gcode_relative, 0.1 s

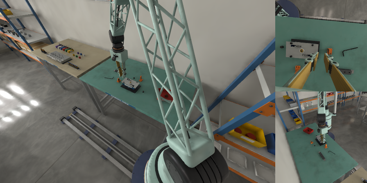R 805 56 99, 0 -1 -100, 82 58 -1, 27. Base. Head -21 48. Camera 54 183 686, 63 -24 -74, -35 -94 0

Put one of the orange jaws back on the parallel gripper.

G91 G1 X5.6 Y11.6 Z-3.8 A0.0 B-0.1 C0.5 S27.4
